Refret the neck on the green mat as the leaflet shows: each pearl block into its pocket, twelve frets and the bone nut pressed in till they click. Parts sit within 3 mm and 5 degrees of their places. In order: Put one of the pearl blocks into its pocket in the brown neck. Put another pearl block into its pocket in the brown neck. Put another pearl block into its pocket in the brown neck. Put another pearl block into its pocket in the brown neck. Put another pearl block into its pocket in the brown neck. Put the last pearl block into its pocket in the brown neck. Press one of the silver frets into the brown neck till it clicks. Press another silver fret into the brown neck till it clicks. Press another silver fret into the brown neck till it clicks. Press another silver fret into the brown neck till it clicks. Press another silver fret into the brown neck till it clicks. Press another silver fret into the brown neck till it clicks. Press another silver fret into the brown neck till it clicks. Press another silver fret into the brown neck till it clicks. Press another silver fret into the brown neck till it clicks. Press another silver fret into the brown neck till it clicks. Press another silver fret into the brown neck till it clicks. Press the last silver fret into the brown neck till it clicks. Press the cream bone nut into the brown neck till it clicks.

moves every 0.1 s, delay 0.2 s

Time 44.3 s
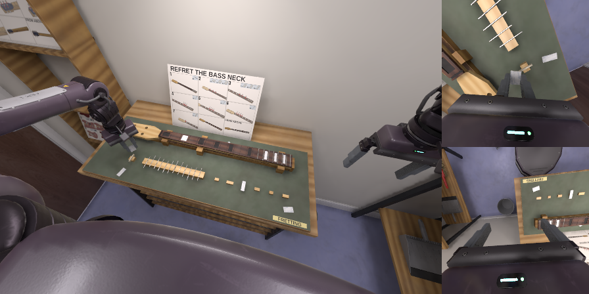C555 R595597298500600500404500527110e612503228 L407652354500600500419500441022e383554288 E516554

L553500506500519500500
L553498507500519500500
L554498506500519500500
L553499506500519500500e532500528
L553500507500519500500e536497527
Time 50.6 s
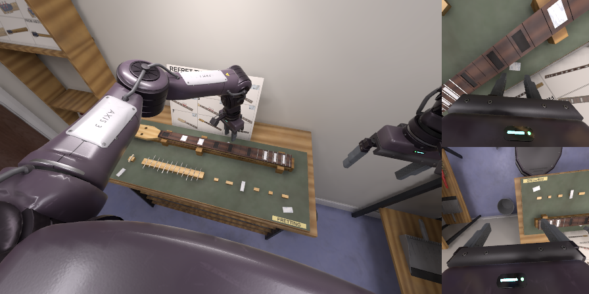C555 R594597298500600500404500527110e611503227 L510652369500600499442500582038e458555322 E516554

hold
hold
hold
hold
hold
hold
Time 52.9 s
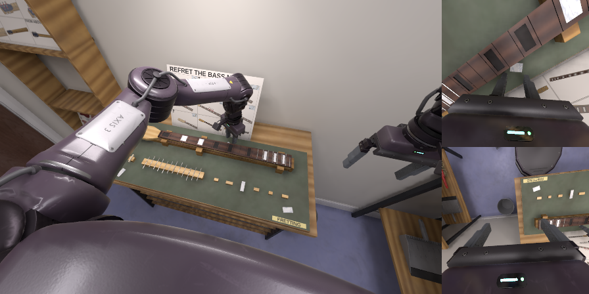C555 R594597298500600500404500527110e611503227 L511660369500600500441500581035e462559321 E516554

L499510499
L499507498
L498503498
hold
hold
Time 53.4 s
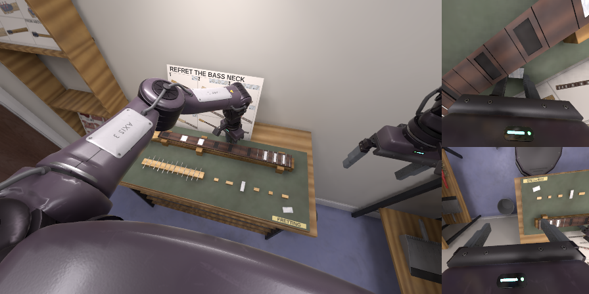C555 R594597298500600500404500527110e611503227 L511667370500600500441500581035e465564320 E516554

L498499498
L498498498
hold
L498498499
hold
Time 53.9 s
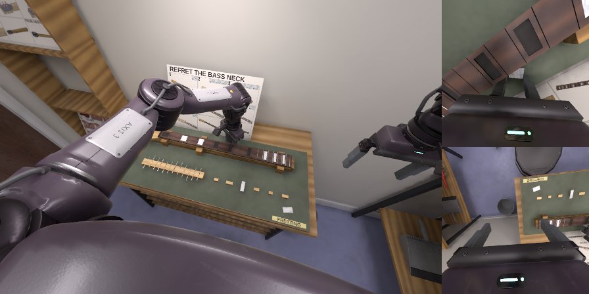C555 R594597298500600500404500527110e611503227 L511667369500600500441500581035e465564320 E516554

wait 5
L499499498500500500465
hold
L498499498
hold
hold
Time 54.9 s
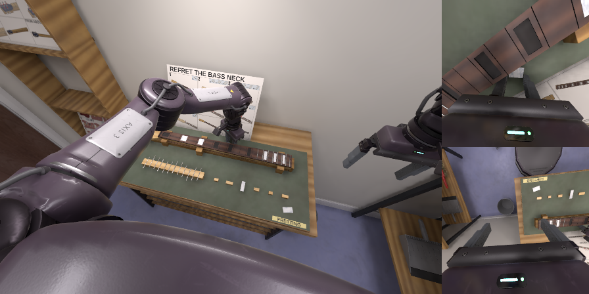C555 R594597298500600500404500527110e611503227 L511666370500600500441500581035e465564320 E516554

hold
L498498499
L498496499
L498492498
L499486498
L498481498
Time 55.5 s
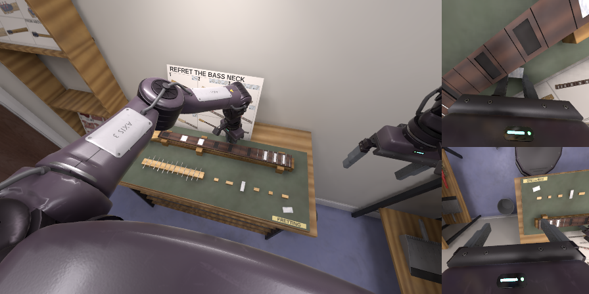C555 R594597298500600500404500527110e611503227 L511666370500600500441500581030e465563320 E516554

L498478498
L497478498
L495481499499499500500
L489486500499497500500
L481491501500495500500
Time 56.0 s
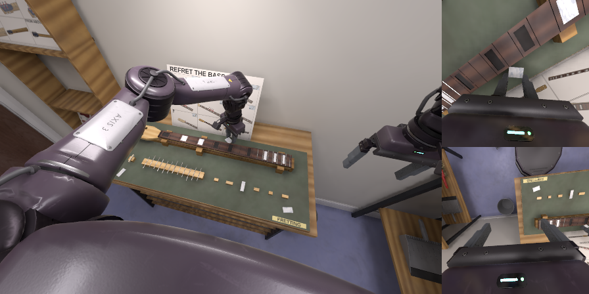C555 R594597298500600500404500527110e611503227 L511656370500600500441500581030e461557322 E516554

L472496501500493500500
L463499502500491500500e473497503
L456499504500490499500e467494501
L451499504500488500500
L449499504500487500500
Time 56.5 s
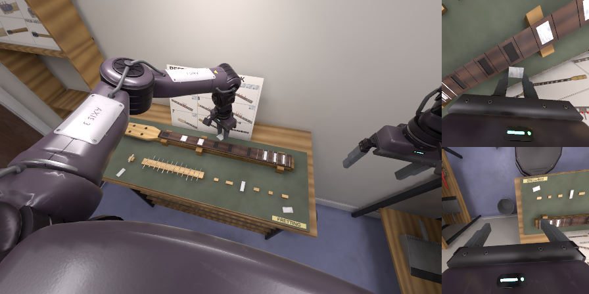C555 R594597298500600500404500527110e611503227 L499652371500600500432500574030e449554323 E516554

L448500505500487500500
L448499505500487500500
L448499504500487500500
L449500504500487500500
L449500504500487500500e477499491
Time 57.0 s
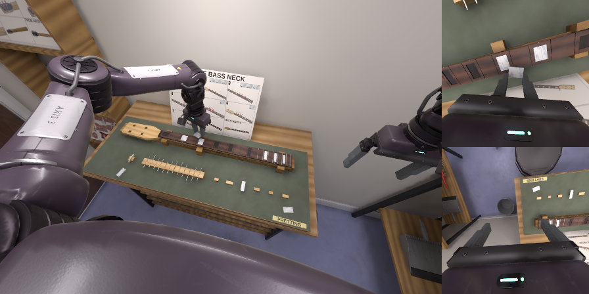C555 R594597298500600500404500527110e612503227 L469651374500600500415500553030e424553320 E516554

L452499504500488500500e481499493
L456499504500489500500e485500494
L463499503500490501500
L472498503500492501500
L482499501500495500500
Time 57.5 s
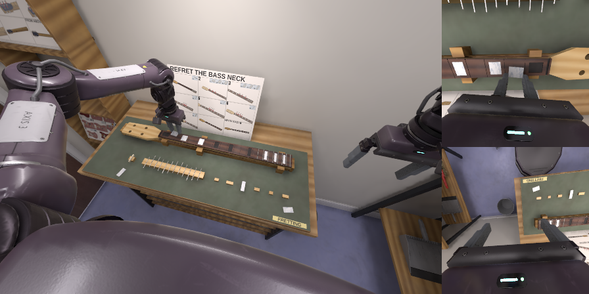C555 R594597298500600500404500527110e612503227 L445652377500600500406500534030e414552316 E516554

L490499500
L495499499
hold
hold
hold
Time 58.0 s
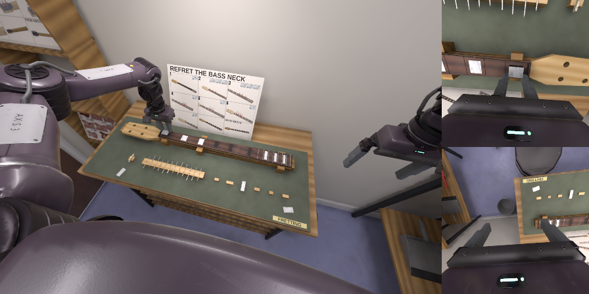C555 R594597298500600500404500527110e612503227 L436651378500600500403500526030e411552314 E516554

hold
L501499499
L502499498
L502499498
hold
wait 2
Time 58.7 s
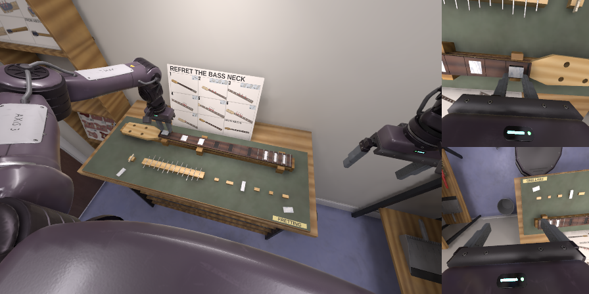C555 R594597298500600500404500527110e612503227 L436651378500600500403500526030e411553315 E516554

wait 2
L501503499502499498500
L501507500504499496500
L500506499503500496500
L500502498
L499500498500500500500
L498500497
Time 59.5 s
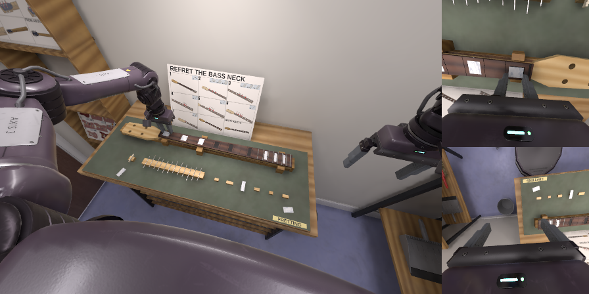C555 R594597298500600500404500527110e612503227 L437654378505600503403504526030e408554313 E516554

L498501498498500503500
L499501498497500505500
L501500499
L502500499
hold
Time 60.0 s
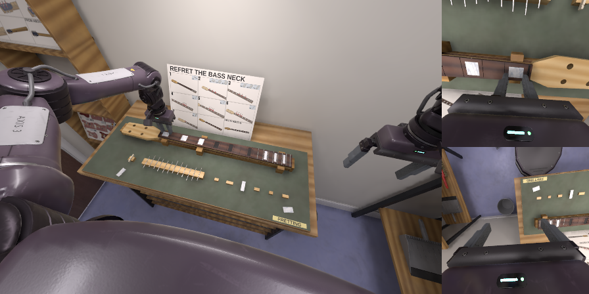C555 R594597298500600500404500527110e612503227 L436654378500600501403500525030e410554314 E516554

L501500498500500500500
hold
hold
L501499499
hold
hold
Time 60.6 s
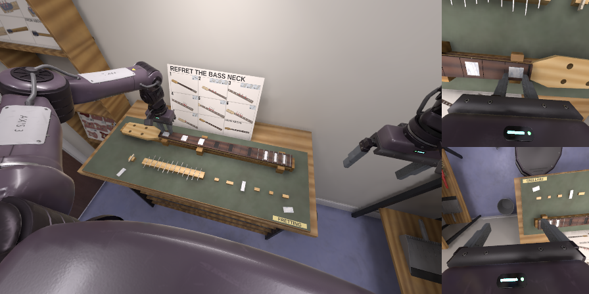C555 R594597298500600500404500527110e612503227 L436654378500600500403500525030e411554315 E516554

hold
L500499499
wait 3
L500499499500500500510
L500499499500500500508
hold
hold
L500498498
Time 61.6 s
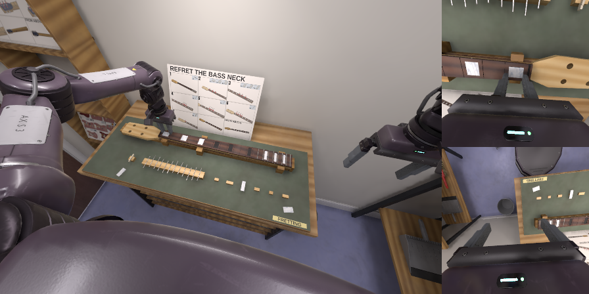C555 R594597298500600500404500527110e612503227 L436654379500600500403500526040e411554315 E516554

L500496497
L499493496
L495492493500501500500
L490493489500502500497
L484496483500502500500
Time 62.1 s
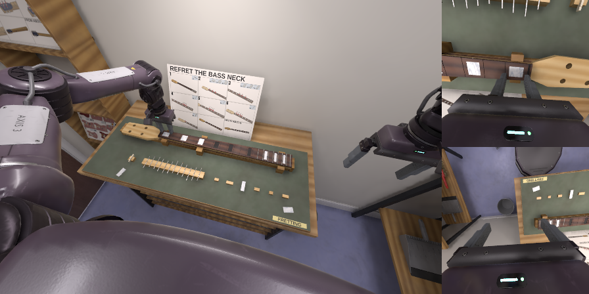C555 R594597298500600500404500527110e612503227 L436653378500600500403500526038e410553314 E516554

L478498477500503500500
L473499471500504500500
L469499466500505500500
L466499463500505500500
L465500462500505500500
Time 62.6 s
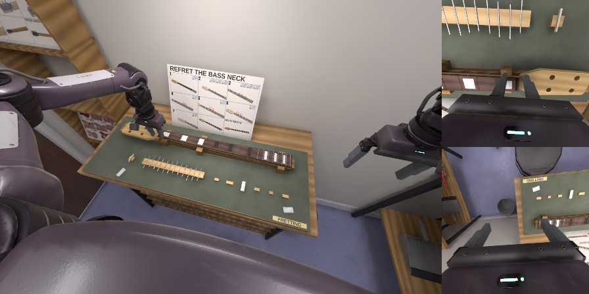C555 R594597298500600500404500527110e612503227 L426651368500600500405500531035e398552306 E516554

L466500462500506500500
L466501463499506500500
L466505464499505500500
L468509465500505500500
L472512469500506500500
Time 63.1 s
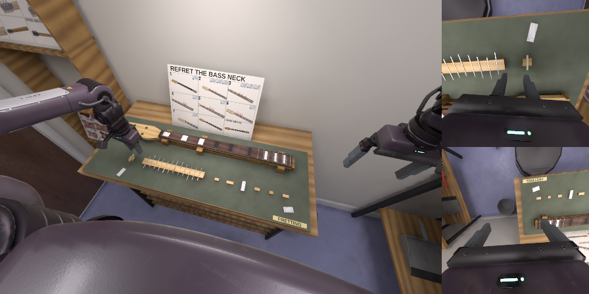C555 R595597298500600500404500527110e612503228 L407652348500600500409500541035e381552285 E516554

L477514474500505500500
L484514481500503500500
L489513486
L494508492
L498504496
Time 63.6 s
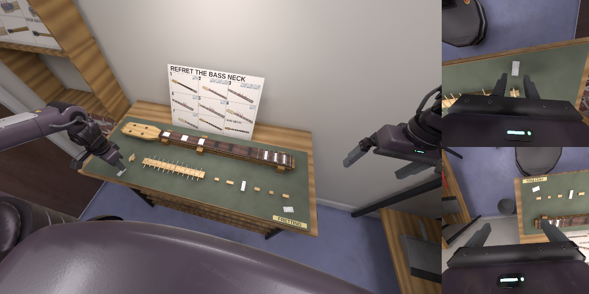C555 R595597298500600500404500527110e612503228 L393659333500600500413500549035e375554271 E516554

hold
hold
hold
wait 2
L501499500
hold
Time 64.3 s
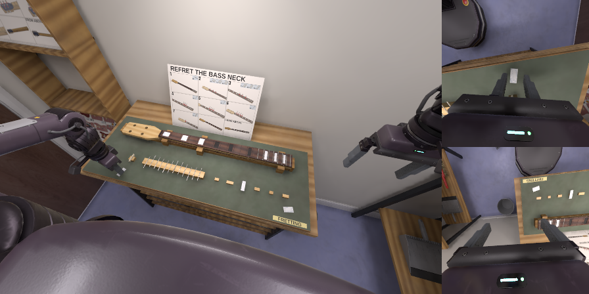C555 R595597298500600500404500527110e612503228 L391662331500600500413500549035e375554270 E516554

hold
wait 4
L503500499500500500494
L506503499
L505506499
L502508499
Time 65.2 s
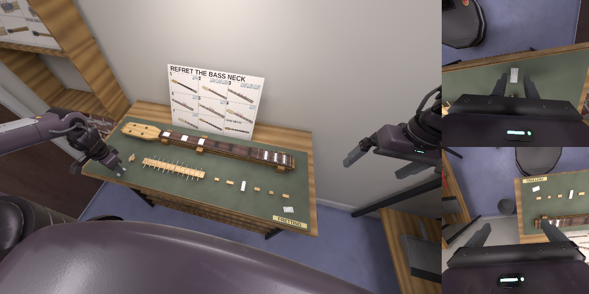C555 R595597298500600500404500527110e612503228 L392662332500600500413500549035e375554270 E516554

L500508498
L500507498
hold
hold
L501499499
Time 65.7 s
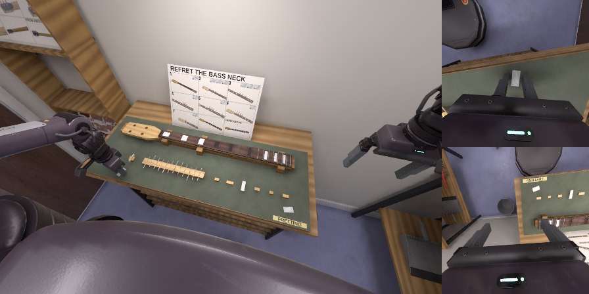C555 R595597298500600500404500527110e612503228 L393666331500600500413500549029e376554273 E516554

L501498499
L501497500
hold
hold
hold
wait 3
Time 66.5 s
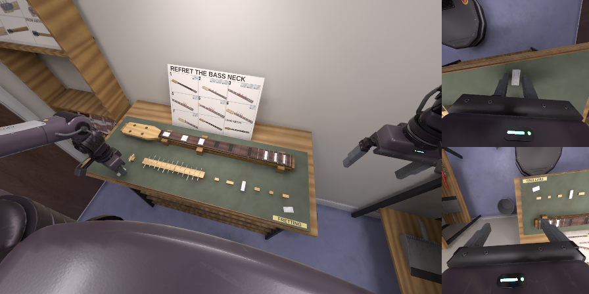C555 R595597298500600500404500527110e612503228 L393666332500600500413500549029e376554273 E516554

L500501498
L500502498
L501500499
L501498499
hold
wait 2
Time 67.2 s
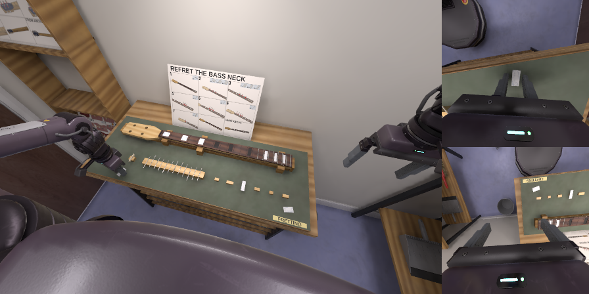C555 R595597298500600500404500527110e612503228 L393666332500600500413500549029e376554273 E516554

hold
hold
hold
L501499499500500500471
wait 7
L500498499
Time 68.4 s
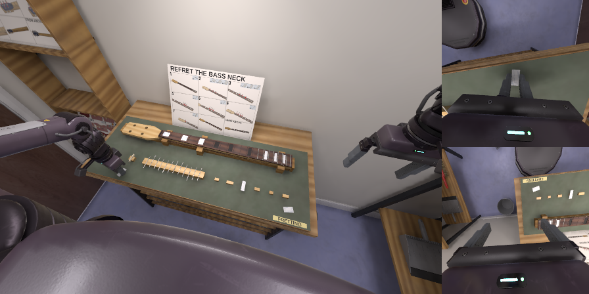C555 R595597298500600500404500527110e612503228 L393666331500600500413500549016e376554273 E516554

L501496499
L503490500
L507484502500499500500
L515478505500498500500
L523474509500498501500
L532475513500497501500
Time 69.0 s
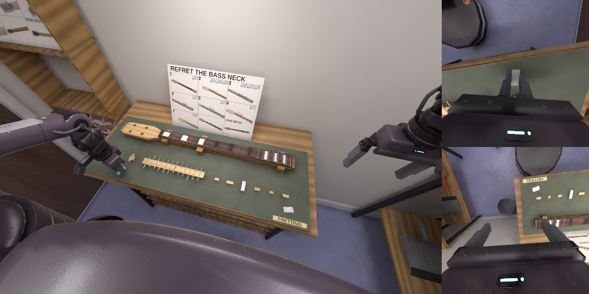C555 R595597298500600500404500527110e612503228 L394662332500600500413500549016e375554272 E516554

L540478517500496500500
Re499500503 L546483520500496500500e515494534
L548490521500496500500e520492540
L549494521500495500500
L550499519500495499500
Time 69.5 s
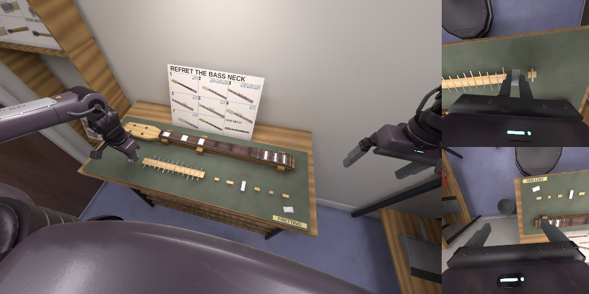C555 R595597298500600500404500527110e612503228 L413650341500600500410500543016e379552282 E516554

L550499521500496499500
L549499521500496500500
L549499521501495500500
L549499520501495500500e539499532
L548498520500496500500e542499531
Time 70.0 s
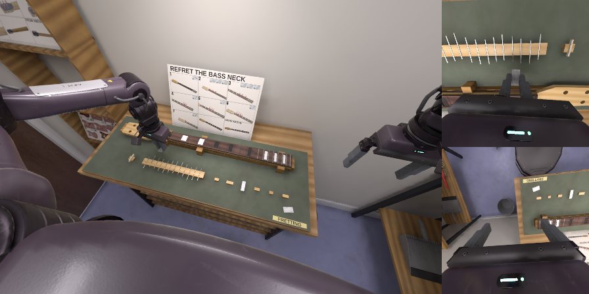C555 R594597298500600500404500527110e612503228 L442649354500600500406500534016e398551306 E516554

L543498519500496500500e541503525
L536500515500497499500e535502519
L527500511501498499500e527501513
L518499507501498500500e520504509
L510499503e514502505
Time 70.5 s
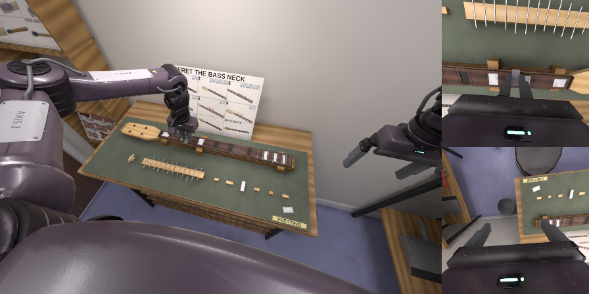C555 R594597298500600500404500527110e611503227 L464650364500600499404500527016e414551316 E516554

L504499501e508501503
hold
hold
hold
hold
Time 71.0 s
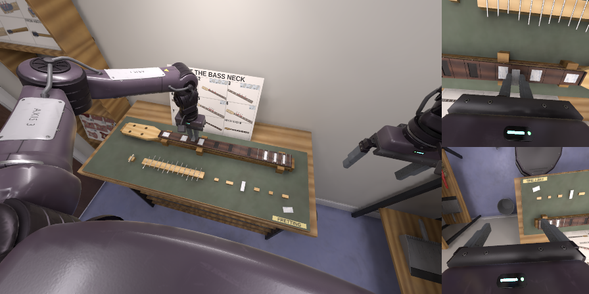C555 R594597298500600500404500527110e612503227 L470650366500600500403500525016e420552319 E516554

hold
hold
L499499499
L498500499
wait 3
B500497500
B501488500
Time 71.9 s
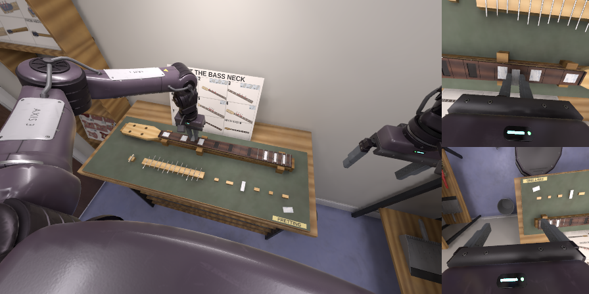C555 R594597298500600500404500527110e612503227 L469650366500600500403500526016e420552319 E516554

B501475500
L504498498 B501462500
B502453499
B502449499
B502448499
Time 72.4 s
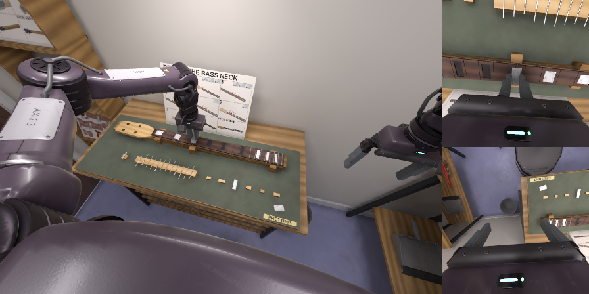C555 R596597298500600500404500527110e611503227 L471650366500600500403500525016e419552319 E516554

B502451500
B502457500
B502467500
B501479500
B500491500
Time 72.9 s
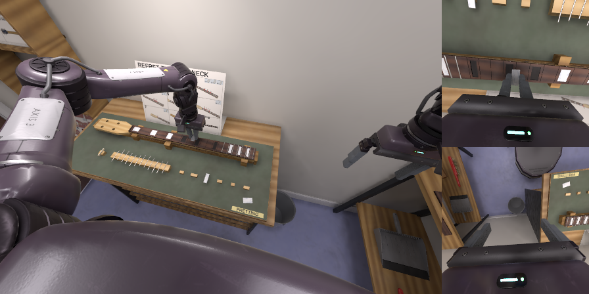C555 R594597298500600500404500527110e610503228 L468649366499600500403499526016e418552319 E516554

hold
hold
hold
hold
hold
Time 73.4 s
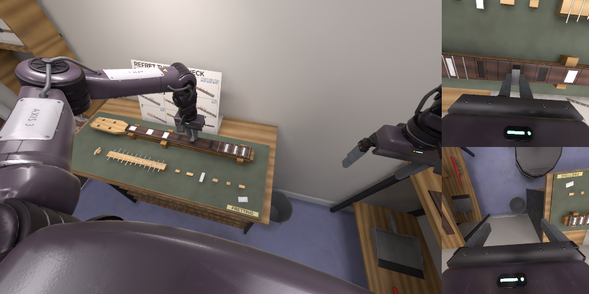C555 R594597298500600500404500527110e612503228 L469650366500600500403500525016e420552319 E516554

hold
hold
hold
hold
L498501498
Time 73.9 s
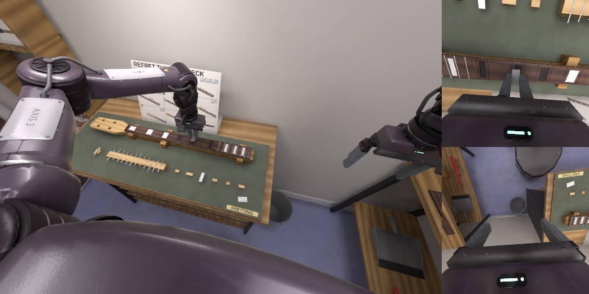C555 R594597298500600500404500527110e611503228 L469650366500600500403500526016e419552319 E516554

L497503497
L497504497
L497504497
hold
hold
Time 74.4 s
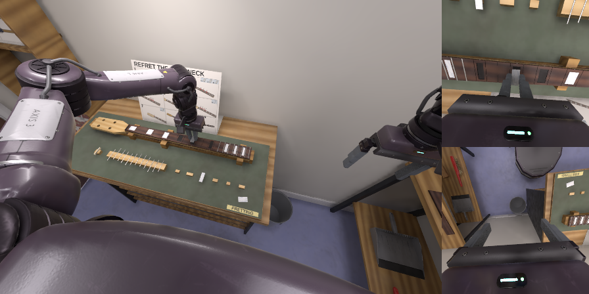C555 R594597298500600500404500527110e612503227 L468651366500600500403500526016e419552318 E516554

hold
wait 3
L500504499501500496500
L500508500501500493500
L500507500501500495500
L500503500
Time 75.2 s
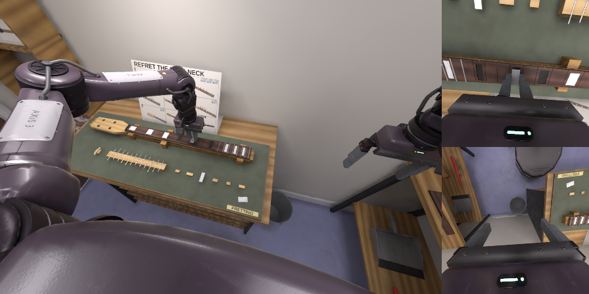C555 R594597298500600500404500527110e611503227 L468652365502600500403502526016e417553318 E516554

L498501498
L497501497
L497501497499500504500
L498501497499500507500
L500501498
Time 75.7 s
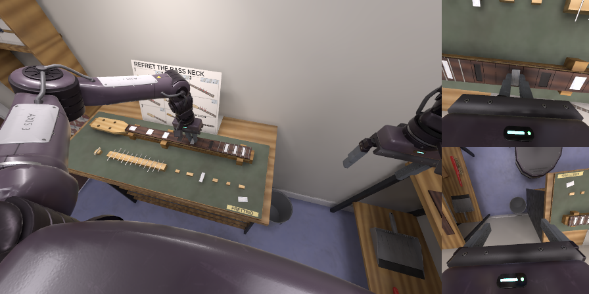C555 R594597298500600500404500527110e611503228 L468654366506600501403505526016e416554317 E516554

L501500500
hold
L499500499500500500500
hold
hold
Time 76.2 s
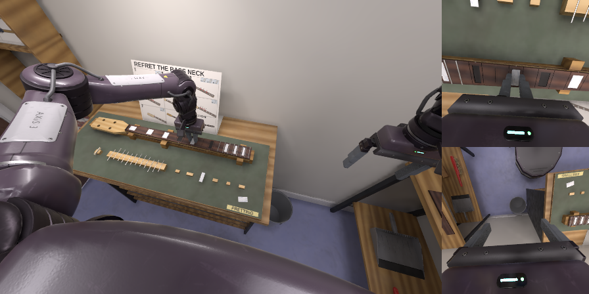C555 R594597298500600500404500527110e612503228 L468655366500600500403500526016e419554319 E516554

L499500499500500500510
L500500499500500500508
hold
hold
hold
hold
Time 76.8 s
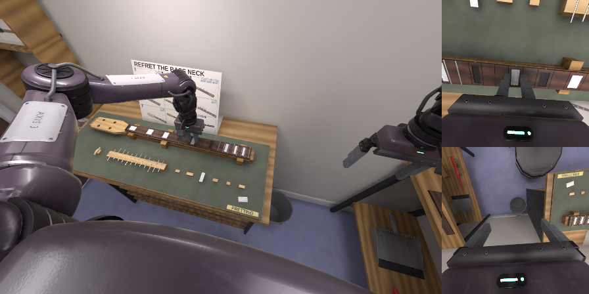C555 R594597298500600500404500527110e612503228 L468655366500600500403500526023e419554319 E516554

hold
L500497498
L501494497
L501492493
L503492488500499500508
L505494481
L507498473500500500500
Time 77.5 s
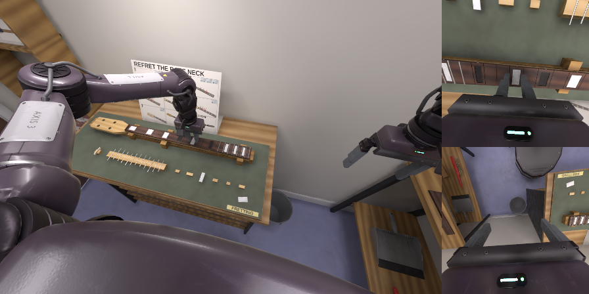C555 R594597298500600500404500527110e612503227 L468653364500600500403500526024e418554318 E516554

L509500464499500500500e494500498
L511501459e496499499
L511503456
L512507455
L511510458501500500500
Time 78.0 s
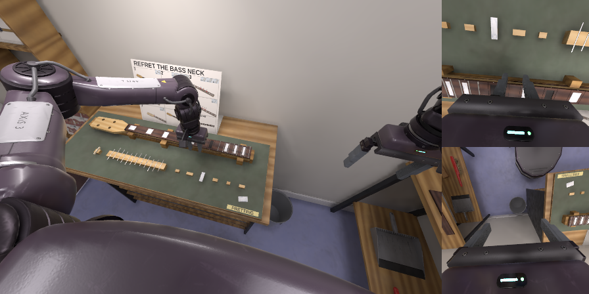C555 R594596298500600500404500527110e611503227 L474651346500600500403500525032e413553316 E516554

L510510465
L507511472
L505510479
L503507487
L501504493
